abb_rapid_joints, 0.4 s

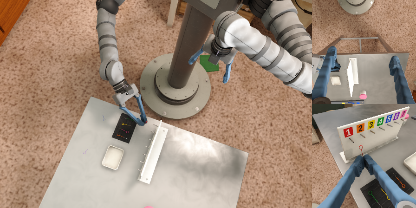R joints 41 18 -52 84 -117 52 -65, 595 108 68, 25 85 -47, 97 -19 17, 0. L joints 100 54 -72 130 -117 134 -144, 356 215 321, 0 0 -100, -11 99 0, 124. Camera 893 289 1243, -32 -15 -94, -59 80 8
T_ROB_R: MoveAbsJ [40.8,17.8,-52.1,84.2,-117.2,51.8,-64.7], vmax, fine, tool0;
T_ROB_R: g_MoveTo 0.0;
T_ROB_L: MoveAbsJ [100.3,54.5,-71.8,130.1,-117.3,134.0,-143.9], vmax, fine, tool0;
T_ROB_L: g_MoveTo 124.0;

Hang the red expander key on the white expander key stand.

T_ROB_R: MoveAbsJ [40.0,16.4,-52.4,83.3,-116.8,50.1,-66.5], vmax, fine, tool0;
